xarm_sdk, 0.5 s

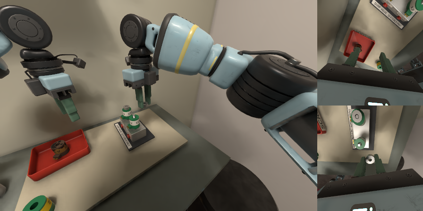R 585 -28 180, -1 -1 -100, 65 -76 0, 25. L 560 202 180, -1 0 -100, -71 -71 1, 58. Base. Camera 246 -17 364, 85 -16 -51, -19 -98 0
right.set_servo_cartesian([584.8, -28.3, 179.9, 180.0, 0.4, 40.5])
right.set_gripper_position(193)
left.set_servo_cartesian([559.9, 202.0, 179.9, 179.7, 0.1, -44.9])
left.set_gripper_position(449)
base.move(0.0, 0.0, 0.0)

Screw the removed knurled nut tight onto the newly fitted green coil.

right.set_servo_cartesian([590.5, 15.8, 150.6, 180.1, 0.3, 43.4])
right.set_gripper_position(117)
left.set_servo_cartesian([550.7, 253.8, 181.4, 179.7, 0.3, -44.8])
base.move(-0.2, -0.1, 0.0)
